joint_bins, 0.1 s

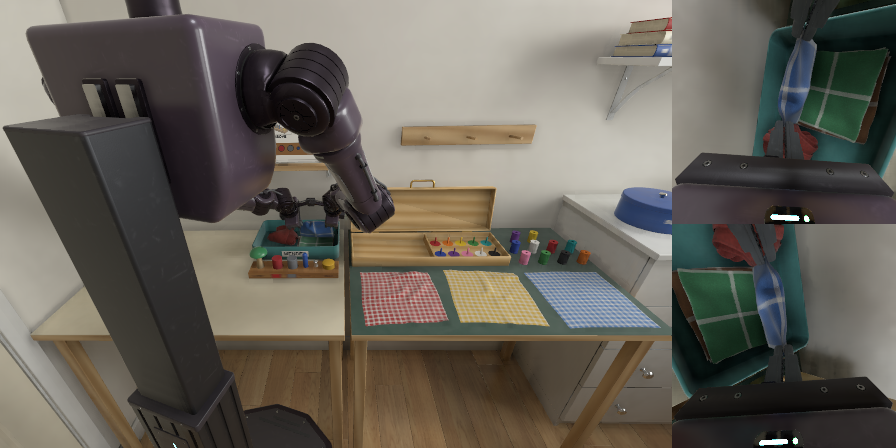R joints 30 14 -47 60 -17 -31 -39, 638 -45 906, 58 28 -76, 76 14 63, 2. L joints 27 16 -61 70 10 -51 -17, 602 75 903, 65 6 -76, -70 -33 -63, 2. Torso joints 937. Base. Camera -370 -418 1482, 83 29 -48, 32 -95 -2

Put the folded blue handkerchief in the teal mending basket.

127 128 130 126 121 125 131 0 124 126 135 127 117 127 129 13 128 128 128 128
